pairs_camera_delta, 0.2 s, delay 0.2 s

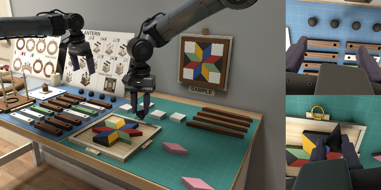R -8 51 851, 1 93 35, 97 8 -24, 31. L -263 -116 1106, 10 88 47, 79 21 -58, 94. Base. Camera 1219, -1 -94 -35

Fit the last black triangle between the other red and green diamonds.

R: position x=-18 y=+41 z=-75 rotation rx=-0.3 ry=+15.4 rz=+6.1 grip=-10 | L: position x=+0 y=+0 z=+0 rotation rx=+0.1 ry=+0.0 rz=+0.0
